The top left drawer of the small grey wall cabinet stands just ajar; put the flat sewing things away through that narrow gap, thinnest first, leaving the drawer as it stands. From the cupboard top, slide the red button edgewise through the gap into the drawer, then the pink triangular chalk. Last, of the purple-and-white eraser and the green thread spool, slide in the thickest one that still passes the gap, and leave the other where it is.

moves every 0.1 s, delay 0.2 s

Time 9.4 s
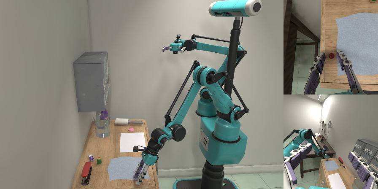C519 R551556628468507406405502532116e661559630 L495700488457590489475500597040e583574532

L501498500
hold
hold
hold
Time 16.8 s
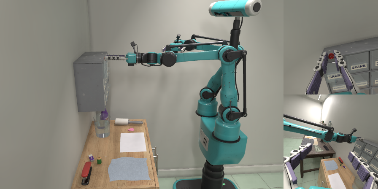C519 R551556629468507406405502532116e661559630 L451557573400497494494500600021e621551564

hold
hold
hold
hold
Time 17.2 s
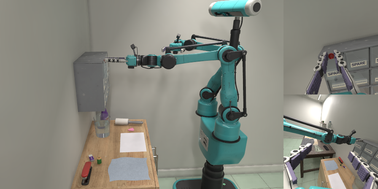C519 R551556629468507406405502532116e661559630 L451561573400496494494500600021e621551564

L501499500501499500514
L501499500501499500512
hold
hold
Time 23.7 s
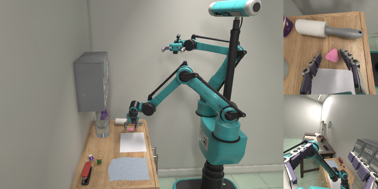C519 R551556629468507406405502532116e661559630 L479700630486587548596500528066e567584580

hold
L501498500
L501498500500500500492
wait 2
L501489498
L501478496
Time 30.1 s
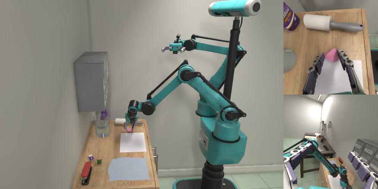C519 R551556629468507405405502532116e661559630 L477695621484587547595501530046e569581575

L495435481505483514500
L494434480506482516500
L494434480507482517500
L494433479507482517500
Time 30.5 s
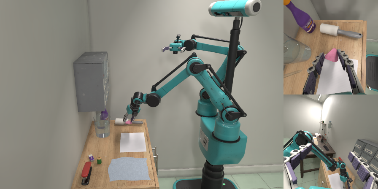C519 R551556629468507405405502532116e661559630 L476676616468582547589509544046e581568572

L494433479508482517500
L494432479508483517500
L494431479508483517500
L494431478509484518500
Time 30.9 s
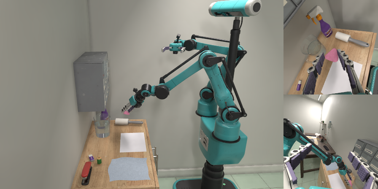C519 R551556629468507405405502532116e661559630 L474657610448573544578519560046e598558568

L494430478509484518500
L493430478510484519500
L493429478510485519500
L494429478510485519500
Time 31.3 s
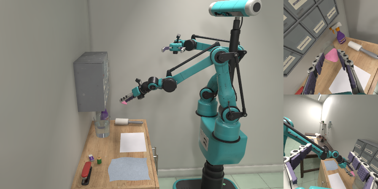C519 R551556629468507405405502532116e661559630 L471632602426555538558526577046e613553566

L494429478510486519500
L495429478510486520500
L494429478511487520500
L495428478511488520500
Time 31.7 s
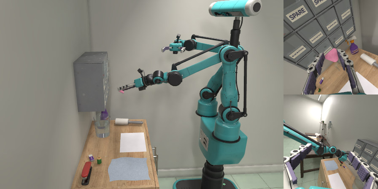C519 R551556629468507405405502532116e661559630 L469609595411535529539527588046e624551564

L494428477511488520500
L495428477511488521500
L495428478511489521500
L495429478511489521500
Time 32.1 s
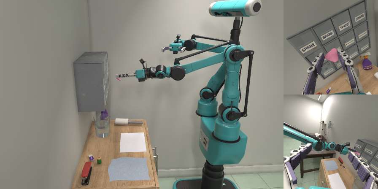C519 R551556629468507405405502532116e661559630 L467586588403512519521522595046e630550563

L492433478511490521500
L487441478511490522500
L478459479510491520500
L471477481509493518500
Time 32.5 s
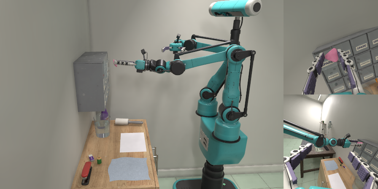C519 R551556629468507405405502532116e661559630 L464563580401489506505512599046e631550563

L470493486506495513500
L474500491504497508500
L485502496
L494500498
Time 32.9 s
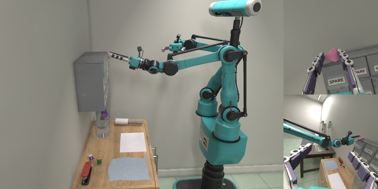C519 R551556629468507406405502532116e661559630 L456553574405468496495502600046e620552564

hold
hold
hold
hold
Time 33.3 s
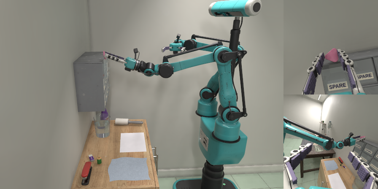C519 R552556629468507406405502532116e661559630 L452554573406466494494500600046e615553565

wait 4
L502498501
hold
hold
hold
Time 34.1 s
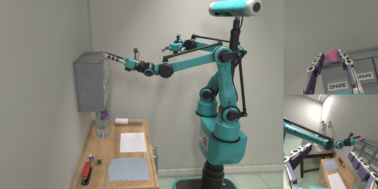C519 R551556629468507406405502532116e661559630 L451554573406466494494500600046e615553565

hold
L501503500
L501506500
L501509501
L502509501500499500500
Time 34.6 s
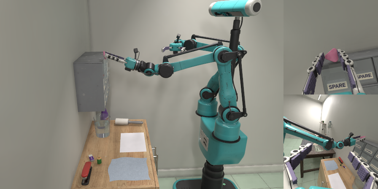C519 R551556629468507406405502532116e661559630 L452554573406466494494500600046e615553565

L502509500
L502508500
L501508499
L501507499
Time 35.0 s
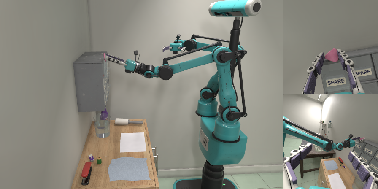C519 R551556629468507406405502532116e661559630 L452558574406466493493500600046e614553565

hold
hold
hold
hold
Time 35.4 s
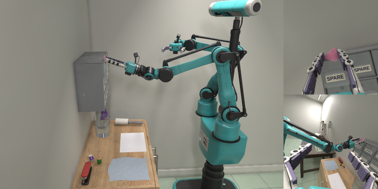C519 R551556629468507406405502532116e661559630 L452561574406466493493500600046e613553565

L501498500500500500514
L501498500500500500512
hold
hold
hold
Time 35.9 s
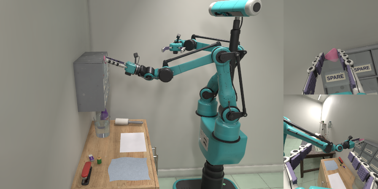C519 R551556629468507406405502532116e661559630 L452561574406466493493500600049e613553565

hold
hold
hold
hold
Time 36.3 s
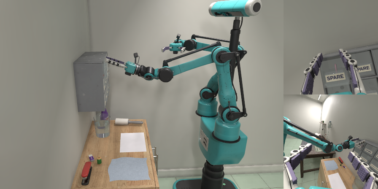C519 R551556629468507406405502532116e661559630 L452561574406466493493500600058e613553565

hold
hold
hold
hold
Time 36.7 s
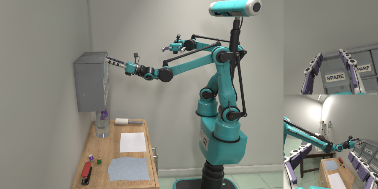C519 R551556629468507406405502532116e661559630 L452561574406466493493500600058e613553565

L510496501
L520494501497500499500
L534496499489499496500
L541501497480498491500
L539516493472497488500
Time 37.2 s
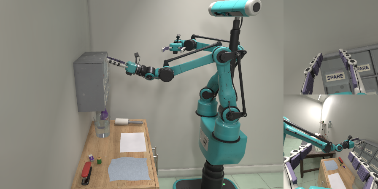C519 R551556629468507406405502532116e661559630 L454561574406466493493501600058e615553565

L530531490467496486504
L520547488464496485500
L513557486464496485506
L509562486464497485500
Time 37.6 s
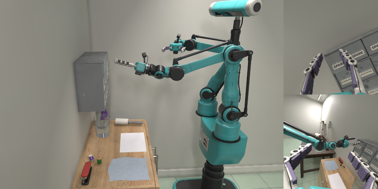C519 R552556629468507405405501532116e661559630 L466565572403476499492529595058e629550563

L508563485465498485500
L507559486468499486500
L506553487471500487500
L506548487474501487504
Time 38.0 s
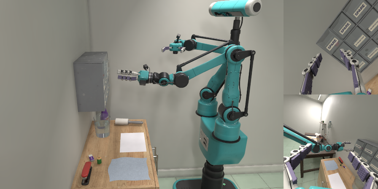C519 R551556629468507406405502532116e661559630 L469585568400492501496566575064e630550563

L506552486472502486500
L507558484469504485503
L508565483466505484500
L508567484465507483500
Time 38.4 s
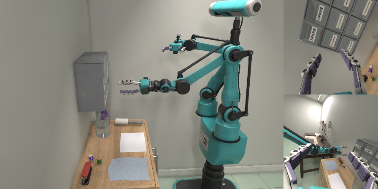C519 R551556629468507406405502532116e661559630 L471603564400507502507587549068e627551563

L508568484465508483500
L508568484466509482504
L508568483466510482500
L508568483467511482503
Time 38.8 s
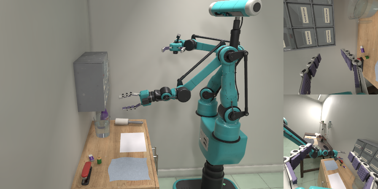C519 R551556629468507406405502532116e661559630 L473625559403525503525596510071e618552562

L507568484467513481500
L505567484468514481500
L500565484469516481500
L493561484470517480503
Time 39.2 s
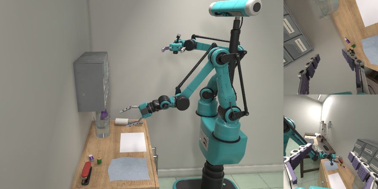C519 R551556629468507406405502532116e661559630 L475649553410543501541586470078e606555560

L482556483471518480500
L471549484472519480500
L458540484475520481500
L447529485477520482500
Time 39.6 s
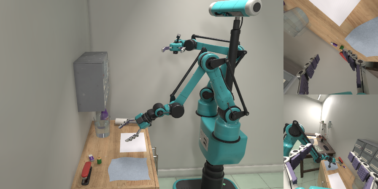C519 R551556629468507406405502532116e661559630 L473670548421561498547559435081e592561557

L439518487481519484500
L434509489484517487500
L432504491486516488500
L433502491487515489500
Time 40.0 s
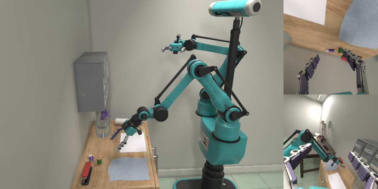C519 R551556629468507406405502532116e661559630 L457682543435576496538528412081e577572555

L438508492488514490500
L447516493490513491500
L464521495492511494500
L479522498494508496500
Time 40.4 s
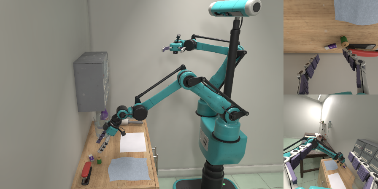C519 R551556629468507406405502532116e661559630 L434684540446584494524509403081e563587554

L492515499
hold
hold
hold
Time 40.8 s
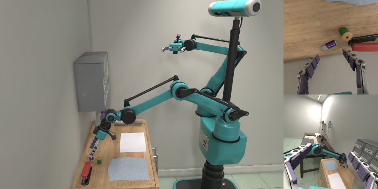C519 R551556629468507406405502532116e661560630 L424692538451587493514500401081e555601554

hold
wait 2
L500503501500502500500
L500508502500504500500
L500513502500505500500
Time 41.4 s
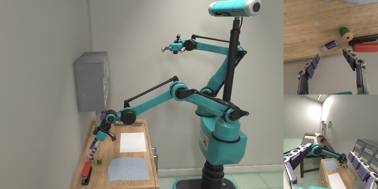C519 R551556629468507406405502532116e661559630 L424693538450587493514500401081e555602554

L500515502500505500500
L500514501
L500511501
L500506500
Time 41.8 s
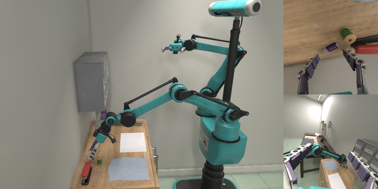C519 R551556629468507406405502532116e661559630 L424697539450587495509500400081e554604553

hold
hold
hold
hold
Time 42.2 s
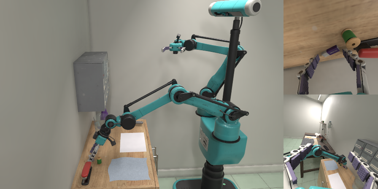C519 R551556629468507406405502532116e661559630 L423700539450587496507500400081e553606553

L501498500500500500477
hold
hold
hold
hold
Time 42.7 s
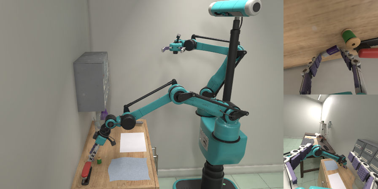C519 R551556629468507406405502532116e661559630 L423700539450587496507500400065e553606553

L502489500
L505480501500500500492
L512467503500500501500
L521459506500501503500
L534456509500501505500
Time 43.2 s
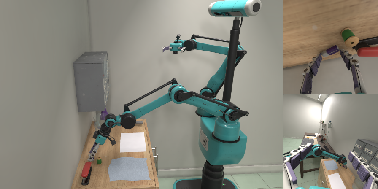C519 R551556629468507406405502532116e661559630 L424698539450587496507500400064e553604553

L545457512500502506500
L552459515500502507500
L555460516500502507500
L555459516500502508500
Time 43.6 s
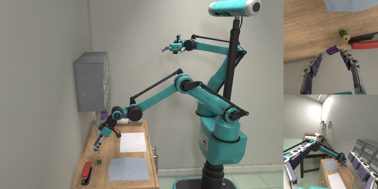C519 R551556629468507405405502532116e661559630 L433685541446584496506500400064e562588554

L554458516500502509500
L551454516500503510500
L547451517499503512500
L540446517499503514500
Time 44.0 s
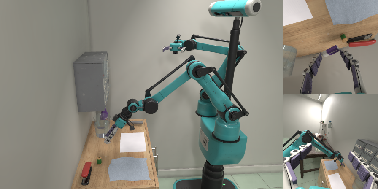C519 R551556629468507405405502532116e661559630 L451671546438579498504500400064e579570557

L535442517499503516500
L528438516500503518500
L521435516500503520500
L514432515499503522500
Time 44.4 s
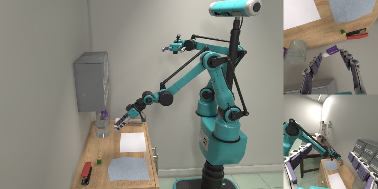C519 R551556629468507405405502532116e661559630 L465654552427569499501500400064e599558560

L508430515499503523500
L503429515499502524500
L500428514499502525500
L499428514499501525500
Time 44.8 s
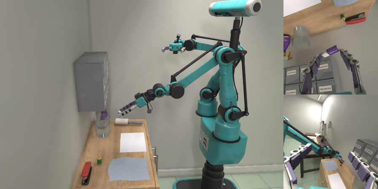C519 R551556629468507405405502532116e661559630 L471636556415553501498499400064e617552562

L498428514499501525500
L499428514499500525500
L498429514500500524500
L499436513500500522500
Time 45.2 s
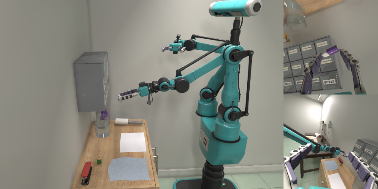C519 R551556629468507405405502532116e661559630 L471610562404526503496497400064e628551562

L499445511500499519500
L499451510500500517500
L499448511500500517500
L499440513501499520500
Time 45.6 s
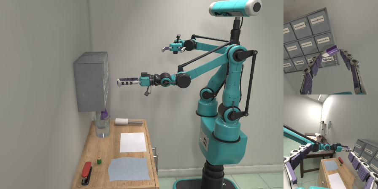C519 R551556629468507405405502532116e661559630 L471589566400502502498496400064e633550563

L498433514501498522500
L496431514501498523500
L486440513501497522500
L475454510502497521500
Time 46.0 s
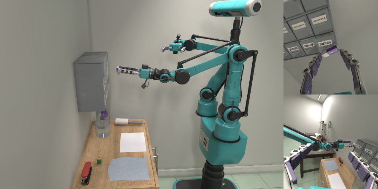C519 R551556629468507406405502532116e661559630 L470571569402482501500497400064e634550563

L464471508502496517500
L459487505502497513500
L462497502501497508500
L470502500500498505500
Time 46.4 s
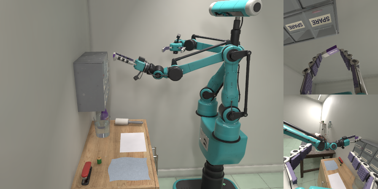C519 R552556629468507406405502532116e661559630 L464555573408460497504499400064e624551564

L481502499
hold
hold
L500499500
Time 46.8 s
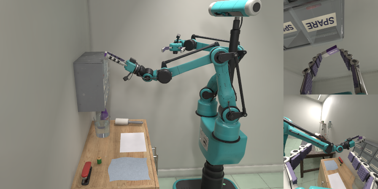C519 R551556629468507406405502532116e661559630 L453555574412453494507500400064e610554566

hold
hold
hold
L502498500
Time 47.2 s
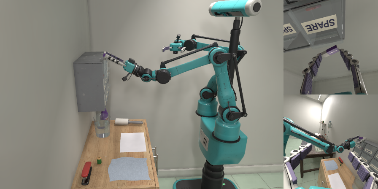C519 R552556629468507406405502532116e661559630 L452555573412453494507500400064e608554566

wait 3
L501502500
L500507500
L500510500
L501510500
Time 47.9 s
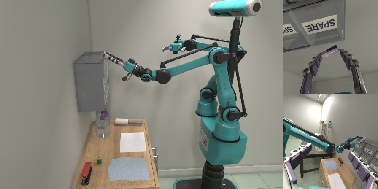C519 R551556629468507406405502532116e661559630 L452555574412453494507500400064e608554566

L501509500
L502508500
hold
hold
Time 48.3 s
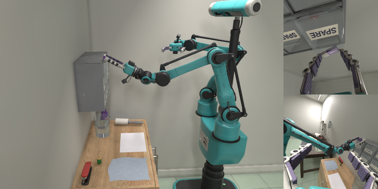C519 R551556629468507406405502532116e661559630 L451559574412453494507500400064e607555566

hold
hold
L501499499500500500514
L501499499501500500512
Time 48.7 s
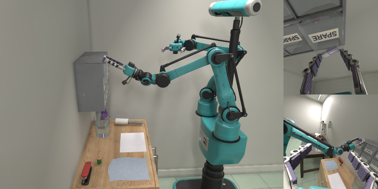C519 R551556629468507406405502532116e661559630 L451561574412453494507500400064e606555566

hold
hold
hold
hold
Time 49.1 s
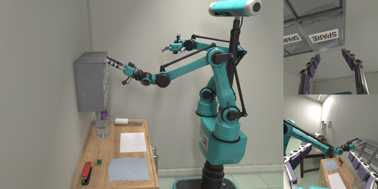C519 R551556629468507406405502532116e661559630 L451561573412453494507501400077e606555566

hold
L502498500
hold
hold
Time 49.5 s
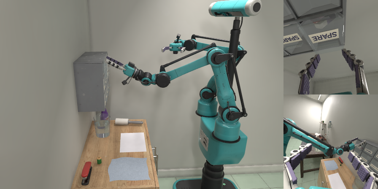C519 R551556629468507406405502532116e661559630 L451561574412453494507501400077e606555566

L508497501
L516495501500500500506
L527495502
L536495502500500500520
L543499502
